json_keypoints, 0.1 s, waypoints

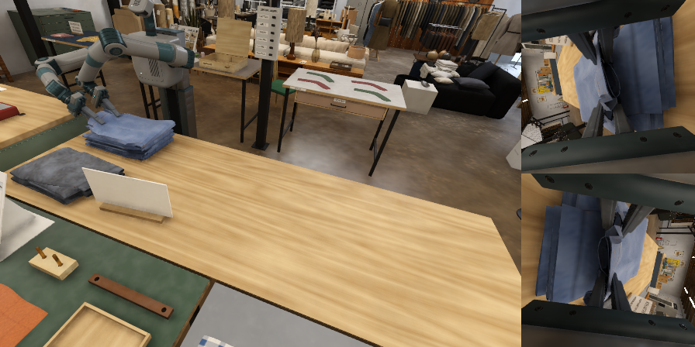R 617 41 950, -5 81 -59, 2 59 81, 12. L 513 47 949, 16 80 -58, -3 -59 -81, 18. Base. Camera 1515 1188 1617, -77 -21 -61, -32 94 8
{"right": {"points": [623.2, -55.6, 1020.0, 616.9, 31.8, 936.5, 617.4, 50.9, 962.6]}, "left": {"points": [493.6, -48.6, 1019.2, 512.3, 35.6, 933.6, 513.4, 58.0, 964.4]}, "base": [0.0, 0.0, 0.000]}

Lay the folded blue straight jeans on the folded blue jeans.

{"right": {"points": [624.2, -62.5, 1002.0, 617.5, 28.9, 923.3, 618.0, 44.0, 945.3]}, "left": {"points": [493.5, -55.9, 1002.4, 512.0, 32.6, 922.1, 513.0, 50.2, 947.8]}, "base": [0.1, -0.4, 0.000]}
